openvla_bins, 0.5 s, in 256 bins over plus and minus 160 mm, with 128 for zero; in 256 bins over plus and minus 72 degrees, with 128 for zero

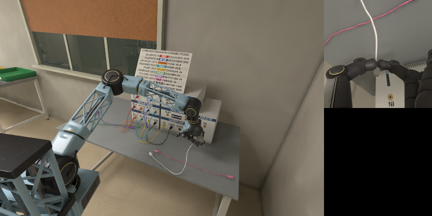R 203 218 1021, 14 79 59, -65 -38 66, 0, tips 0 -14 158, 30 117 164, 0 8 161, -30 117 164. Base. Camera 774, 4 -89 -45

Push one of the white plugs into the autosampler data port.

74 115 173 128 93 110 0 128 128 128 128 129 127 128 128 128 128 129 127 128 128 128
